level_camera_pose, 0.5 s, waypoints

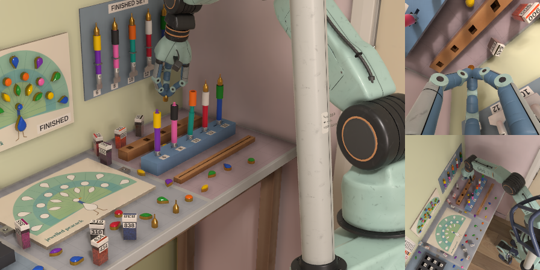R -83 614 1622, -17 98 11, -91 -20 36, 0, tips 0 -8 146, 6 3 146, -7 3 146. Camera 733, 1 41 91, 100 -2 0
R479653655483598511409480536000t500500500i500500500m500500500

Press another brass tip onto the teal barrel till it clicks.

R490637645487599504401487500000t500503498i494497497m506497497
